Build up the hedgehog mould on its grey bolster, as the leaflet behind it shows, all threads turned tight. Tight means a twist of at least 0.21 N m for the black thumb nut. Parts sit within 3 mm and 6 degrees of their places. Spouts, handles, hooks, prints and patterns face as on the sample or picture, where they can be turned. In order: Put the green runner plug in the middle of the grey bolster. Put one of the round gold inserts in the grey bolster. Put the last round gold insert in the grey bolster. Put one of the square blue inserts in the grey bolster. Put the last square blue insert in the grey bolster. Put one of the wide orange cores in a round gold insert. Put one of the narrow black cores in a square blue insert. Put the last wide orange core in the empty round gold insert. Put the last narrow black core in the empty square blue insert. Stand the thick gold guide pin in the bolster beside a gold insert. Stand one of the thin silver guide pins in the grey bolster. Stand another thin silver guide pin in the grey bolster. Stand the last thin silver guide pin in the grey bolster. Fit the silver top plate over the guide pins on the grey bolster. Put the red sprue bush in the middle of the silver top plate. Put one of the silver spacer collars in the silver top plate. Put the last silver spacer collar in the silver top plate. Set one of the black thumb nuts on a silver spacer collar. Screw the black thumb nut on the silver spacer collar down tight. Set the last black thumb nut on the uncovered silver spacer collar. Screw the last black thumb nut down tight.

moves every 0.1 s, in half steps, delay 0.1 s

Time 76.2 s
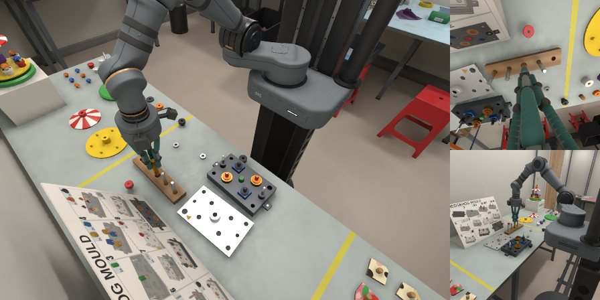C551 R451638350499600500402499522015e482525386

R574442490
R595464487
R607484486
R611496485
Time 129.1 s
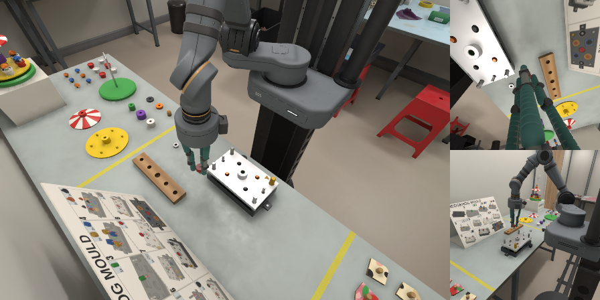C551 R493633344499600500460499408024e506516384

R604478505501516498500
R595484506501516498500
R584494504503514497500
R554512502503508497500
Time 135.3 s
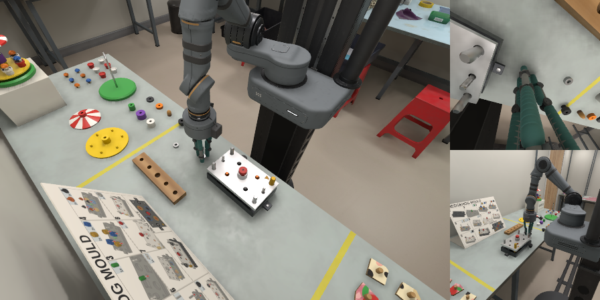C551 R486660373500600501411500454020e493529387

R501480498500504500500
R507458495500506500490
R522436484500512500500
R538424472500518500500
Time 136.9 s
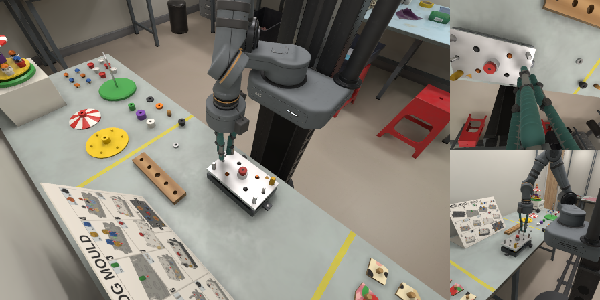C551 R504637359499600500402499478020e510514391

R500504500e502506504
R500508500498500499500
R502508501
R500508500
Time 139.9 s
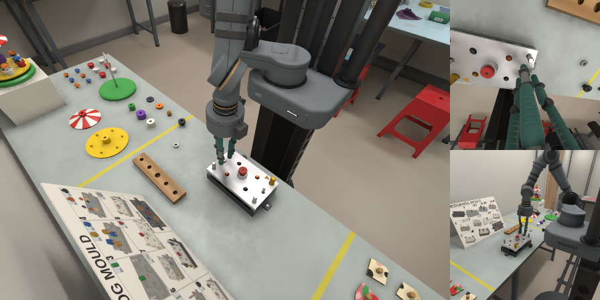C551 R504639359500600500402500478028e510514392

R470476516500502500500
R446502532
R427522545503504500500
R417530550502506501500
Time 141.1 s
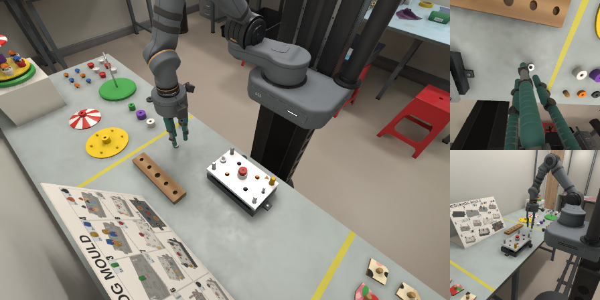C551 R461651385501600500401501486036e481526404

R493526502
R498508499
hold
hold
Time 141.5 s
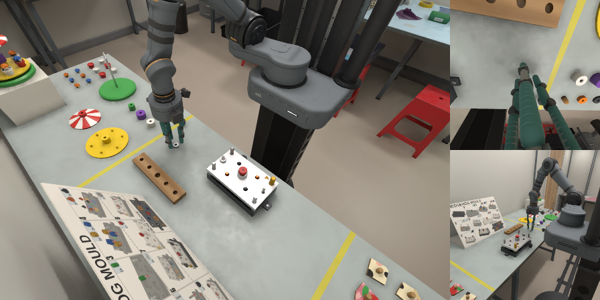C551 R459655386500600500401500487036e479528403

R504516498
R507530498500500500476
R504524498
R501510498
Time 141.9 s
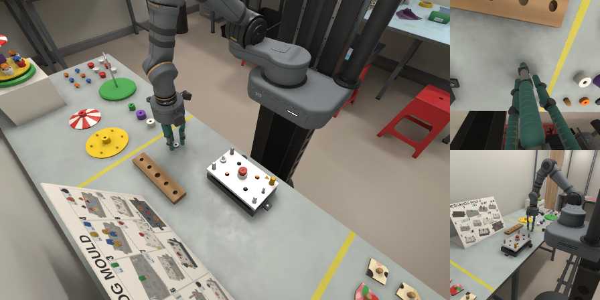C551 R460659386500600500401500487035e478530401

hold
hold
hold
R501478498
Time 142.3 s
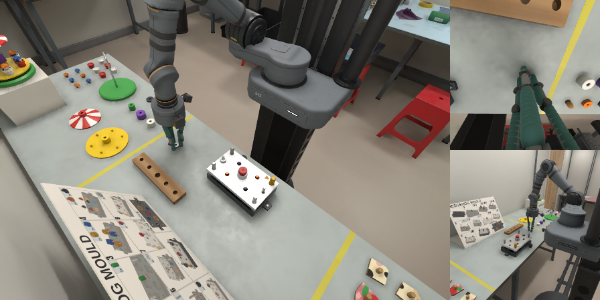C551 R460660386499600500401499487020e478531401

R505452497
R520428486
R539418470
R560428454501500498500
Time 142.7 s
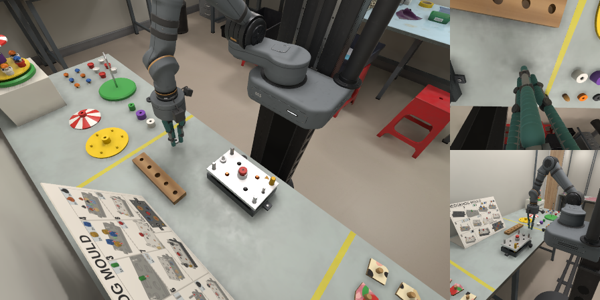C551 R462651384499600500401499487020e483524403

R575446443
R583466437
R589478434
R591484434
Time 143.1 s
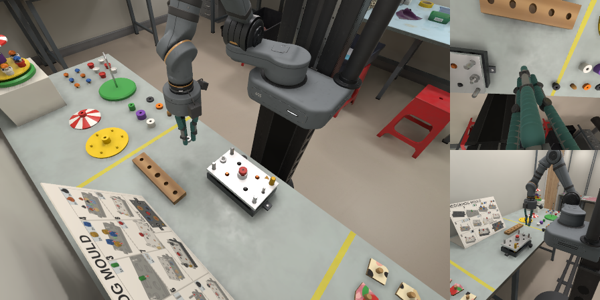C551 R480637371499600500401499487020e499515399

R591486434e543496471
R591488434
R591488434
R590488432
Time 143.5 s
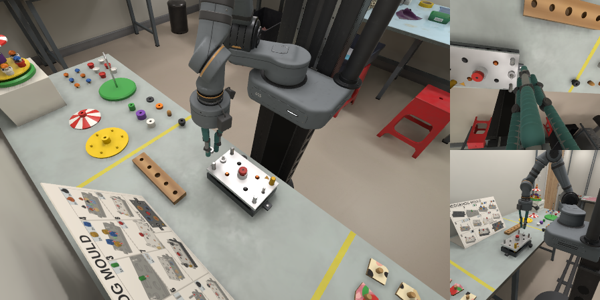C551 R499634357499600501401499487020e509514391

R588488431
R590488432
R590488435
R586488437
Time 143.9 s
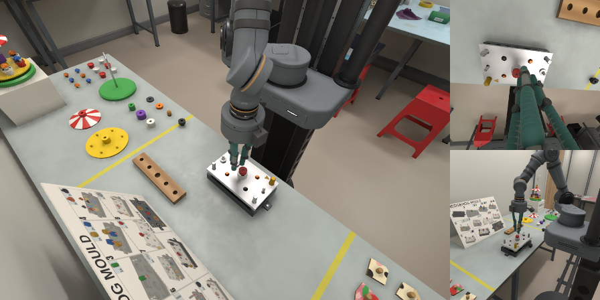C551 R519632343499600501401499487020e518515381

R582490439
R560506454
R536522473
R515534489
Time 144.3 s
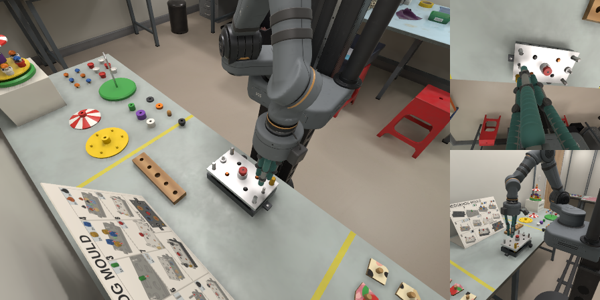C551 R534632332499600501401499487020e524517372

R503536497
R499522502
R499508502
hold
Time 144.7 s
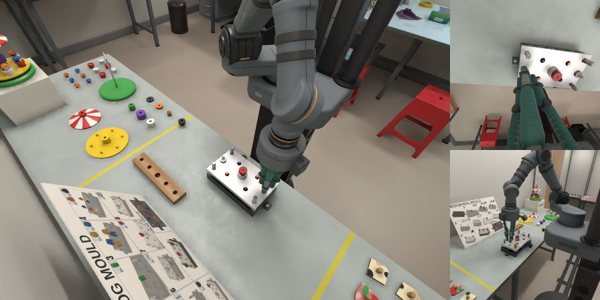C551 R535637331500600500401500487020e525520369

hold
hold
R496502502
R496504502
R497508503
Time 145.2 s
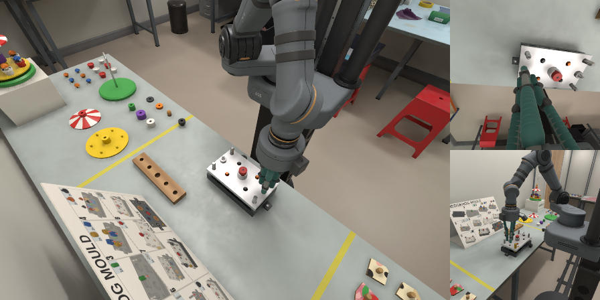C551 R534638331500600500401500487020e525520369

R500510500
R500510500498500499500
R500510500
R500510500e500510503
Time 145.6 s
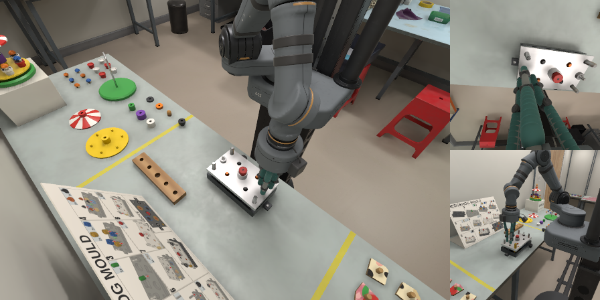C551 R534640331500600500401500487020e525521368

R500510500
R500510500
R500510500
R500508500
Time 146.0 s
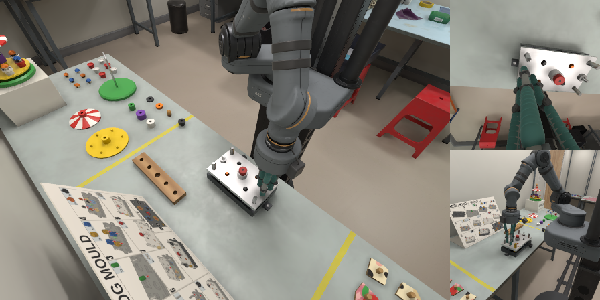C551 R534642331500600500401500487020e525523368

R500508500
R500510500
R500510500
R500510500
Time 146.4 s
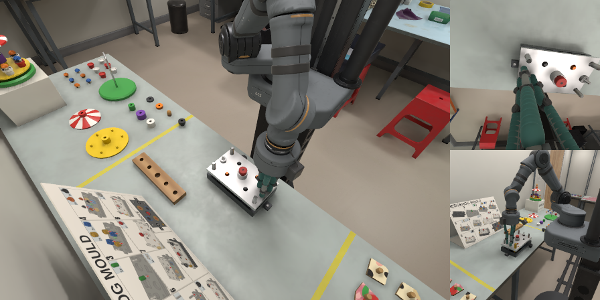C551 R534644331500600500401500487020e526524367

R500506500
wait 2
R500502500
R500504500
R500506500
R500500500
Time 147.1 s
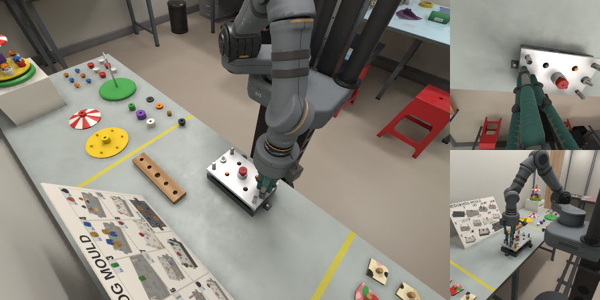C551 R535645331500600500401500487020e526525366

hold
hold
hold
hold
hold
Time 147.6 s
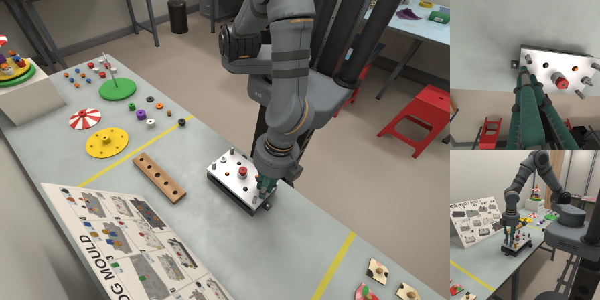C551 R535645331500600500401500487020e526524366

R500500500500500500510
R500500500500500500508
hold
hold
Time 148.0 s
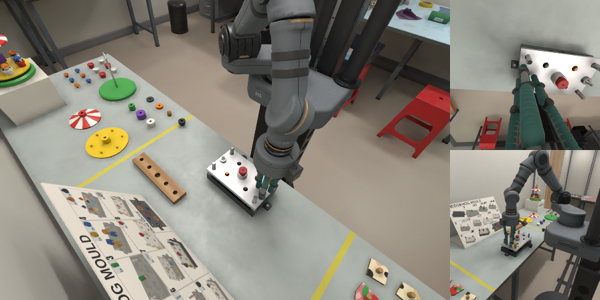C551 R534645331500600500401500487028e526524366

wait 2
R500480500
R499458502
R499444507500494500500
R496440517502488501517
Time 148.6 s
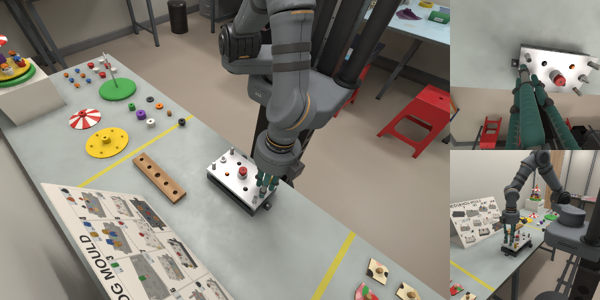C551 R534639331500600500401500487028e525520371

R489456541502480501500
R482478567503472500500
R481492584503466500500
R478498590500464500500
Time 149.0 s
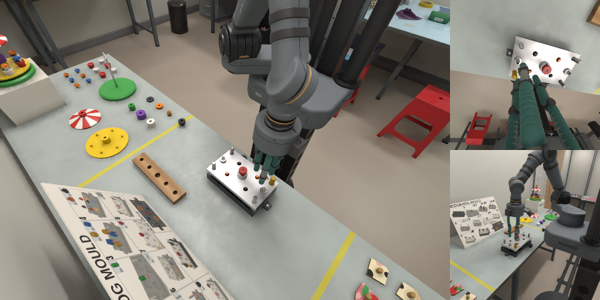C551 R532631340500600500404500473039e523515379

R477502591500464500500
R478508590503466500500
R481522584504466501500e499500544
R483540575503464500500e505512531
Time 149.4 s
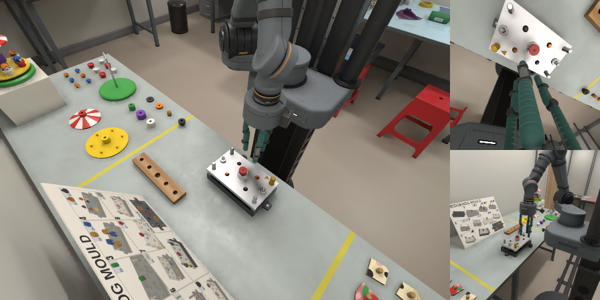C551 R527632361500600500416500445045e520511396

R487560555503466500500e510528498
R493574533502470501500e513540464
R497570513500482500500e509544455
R499550502
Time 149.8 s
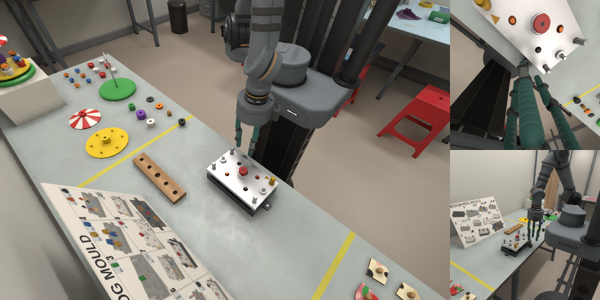C551 R525646372499600501432500427045e523518391

R499526502500500500500
hold
hold
hold
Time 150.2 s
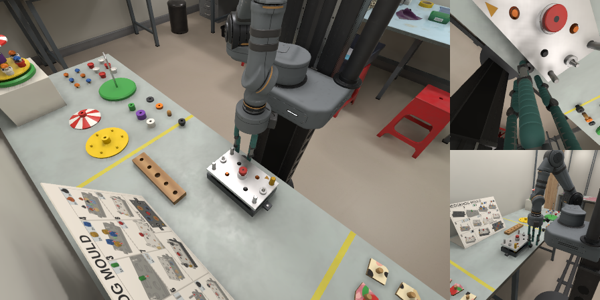C551 R524651372499600501432500426045e523521388

R501502498
R503504497498500499500
R501508496
R501512498
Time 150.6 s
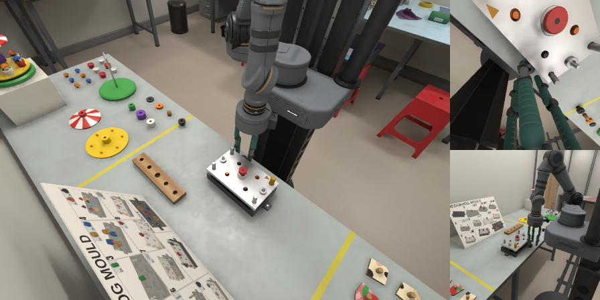C551 R525652371500600500432500426045e523521387

R500520500
R500524500
R500516500
hold
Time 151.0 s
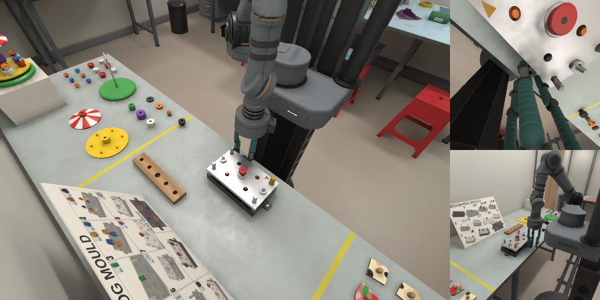C551 R525656371500600500432500426045e523525384

hold
R499500502500500500460
R499500502500500500460
R500500500500500500460
R500500500500500500460
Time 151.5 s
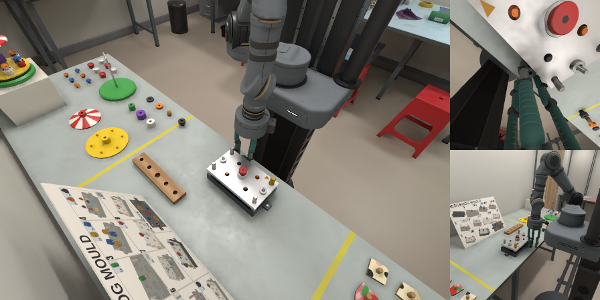C551 R525656372500600500432500426036e523525384

Re502502507
hold
hold
hold
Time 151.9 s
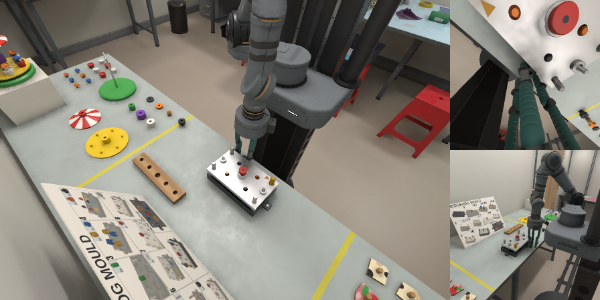C551 R525656372500600500432500426034e523525385

hold
hold
hold
hold
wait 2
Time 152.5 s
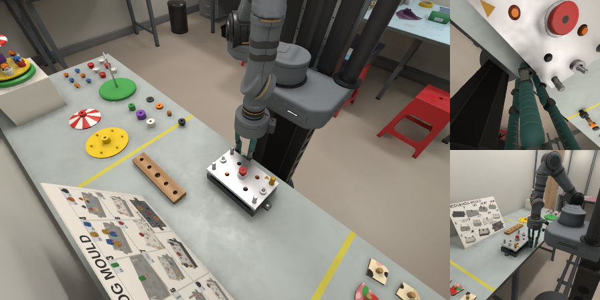C551 R525656372500600500432500426034e523525385

hold
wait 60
R501476498
R501452498
R500432500500496500500
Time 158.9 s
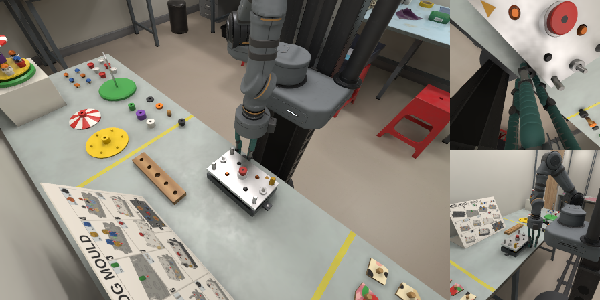C551 R525653371500600500432500426034e523521389

R499422502500488500500
R494424498501476498500
R487432494503466500500
R474442488502462501500
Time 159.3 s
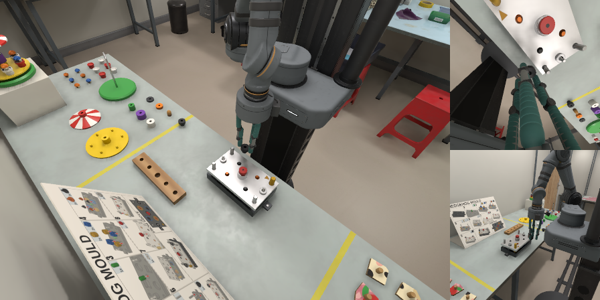C551 R524637371501600500442500418034e519511401

R462454483502460501500
R450470478502460501500
R443488475500460503500
R441502473500460503500
